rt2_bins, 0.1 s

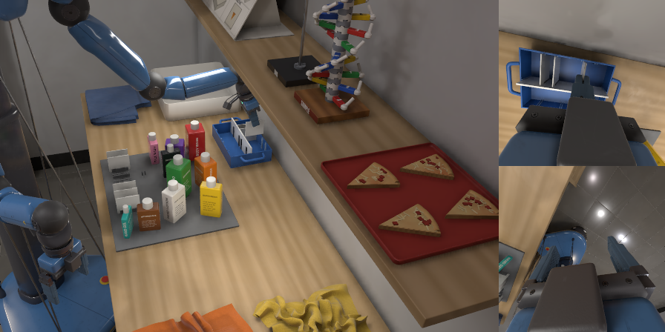R 439 -299 152, 0 0 -100, 0 -100 0, 94. L 497 654 136, 20 21 -96, 72 -69 0, 2. Base. Camera 1169 -848 1133, -33 73 -59, 90 44 4

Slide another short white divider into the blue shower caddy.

0 128 128 128 128 128 128 0 128 128 124 128 128 128 255 128 128 128
